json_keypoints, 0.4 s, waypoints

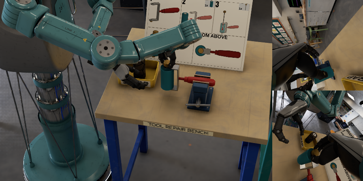R 511 -158 168, 1 1 -100, -55 83 1, 24, tips 15 28 124, 24 67 126, 7 67 125. L 406 -191 119, 72 24 -65, -31 95 0, 66, tips 15 -6 124, 21 -87 126, 4 -88 126. Base. Camera 494 -1429 1245, -6 72 -69, 100 4 -5
{"right": {"points": [510.1, -159.3, 288.1, 523.1, -176.2, 168.0, 498.9, -139.6, 168.3], "thumb": [15.0, 27.8, 124.2], "index": [23.8, 66.6, 125.8], "middle": [6.6, 66.8, 125.4]}, "left": {"points": [319.6, -219.9, 197.2, 392.8, -150.4, 119.3, 419.8, -232.3, 119.4], "thumb": [15.3, -6.1, 124.5], "index": [21.1, -87.1, 125.8], "middle": [3.6, -87.7, 125.9]}, "base": [0.0, 0.0, 0.000]}

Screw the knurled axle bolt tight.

{"right": {"points": [510.0, -158.5, 288.3, 519.1, -168.2, 168.4, 502.1, -148.6, 168.3], "thumb": [16.2, 38.1, 121.6], "index": [23.1, 60.0, 124.2], "middle": [6.6, 61.5, 123.4]}, "left": {"points": [320.8, -219.7, 197.7, 393.2, -150.1, 118.8, 420.6, -232.9, 119.1], "thumb": [15.4, -6.2, 124.5], "index": [21.1, -88.0, 125.8], "middle": [3.6, -87.9, 125.9]}, "base": [-0.3, 0.7, 0.000]}
